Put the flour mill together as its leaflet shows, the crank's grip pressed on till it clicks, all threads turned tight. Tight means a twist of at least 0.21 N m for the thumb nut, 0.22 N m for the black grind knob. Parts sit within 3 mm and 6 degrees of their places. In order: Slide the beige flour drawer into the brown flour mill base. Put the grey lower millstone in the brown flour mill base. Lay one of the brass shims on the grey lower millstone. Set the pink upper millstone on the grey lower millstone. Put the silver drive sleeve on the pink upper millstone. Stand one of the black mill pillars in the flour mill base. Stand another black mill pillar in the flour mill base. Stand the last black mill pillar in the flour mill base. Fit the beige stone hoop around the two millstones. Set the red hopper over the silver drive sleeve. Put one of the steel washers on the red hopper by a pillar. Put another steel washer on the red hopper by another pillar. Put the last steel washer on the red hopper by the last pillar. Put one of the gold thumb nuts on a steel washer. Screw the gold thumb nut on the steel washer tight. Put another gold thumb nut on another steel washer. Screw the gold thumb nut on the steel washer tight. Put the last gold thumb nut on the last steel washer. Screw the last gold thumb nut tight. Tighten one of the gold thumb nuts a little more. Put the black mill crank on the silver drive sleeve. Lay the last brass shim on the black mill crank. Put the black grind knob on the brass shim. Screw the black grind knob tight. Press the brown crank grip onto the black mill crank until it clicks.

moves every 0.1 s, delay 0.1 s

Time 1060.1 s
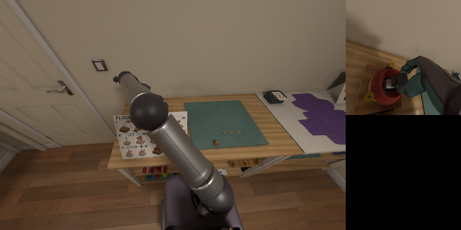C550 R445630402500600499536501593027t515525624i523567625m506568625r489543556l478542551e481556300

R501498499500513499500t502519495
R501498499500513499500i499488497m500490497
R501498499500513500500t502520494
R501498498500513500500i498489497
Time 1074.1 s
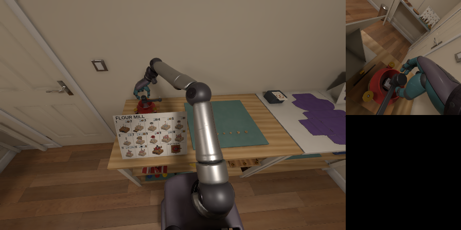C549 R451631402500600500402500480044t515517624i523577626m506576625r490541566l479539560e527574337

R501499499
hold
Rt500505500i500494500m500495500
hold
Ri500494500m500495500
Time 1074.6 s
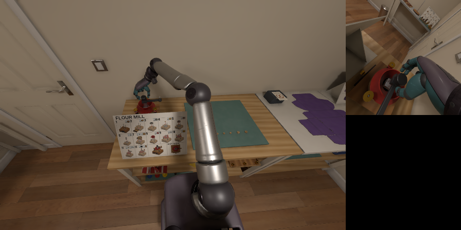C549 R451631402500600500402500479043t515518624i523576626m506575625r490541566l479539560e527574338

Rt500504500i500494500m500495500
Ri500494500m501495500
Rt500503500i500494500m501495500
Rt500501500i500498499m500499499
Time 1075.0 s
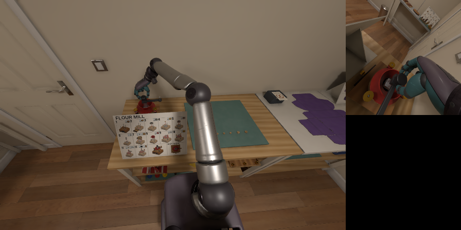C549 R451631402500600500402500480031t515522624i524568626m507568626r490541566l479539560e527574338

Rt501512498i499493498m499495498r500500499l500500499
Rt502524493i498488496m499490496r500500497l500500497
Rt503531489i498484495m499486494l501500497
Ri498484495r500500497
Rt504529490i498482495m500485494r500500497l501501497
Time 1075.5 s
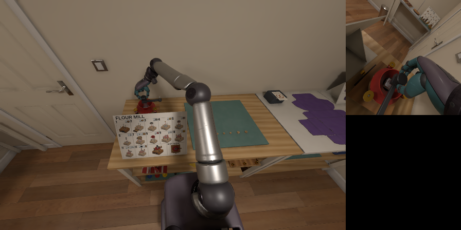C549 R451631402500600500402500480027t514526624i524567625m505567625r490540563l479539557e527574338

R500498498501500500500t503522494i498486496m501489496
Rt503520494i498487496r500500497
R501498498r500500497l500500498
R501498498500500500500m499490497l500500498
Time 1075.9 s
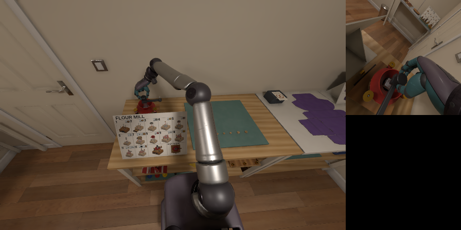C549 R451631402500600500402500480027t515525624i524567625m507567625r490540560l479540554e527574337

Ri498488497r500501497l500500498
hold
R501498499500505500500
R501498499500513500500r499501499l500501499
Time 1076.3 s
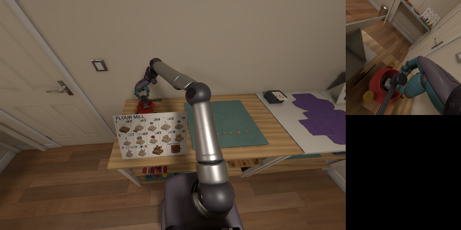C549 R451631401500600500402500480027t514525624i524567626m506566625r490541557l479540552e527574337

R501498499500521500500t504523493i498487496m500490496
R501498499500526500500t504526491i498485495m500488495r499501499
R501498499500528500500t504529490i498484495m500487494r500501499l500501499
R501498499501528500500t505531489m500486494
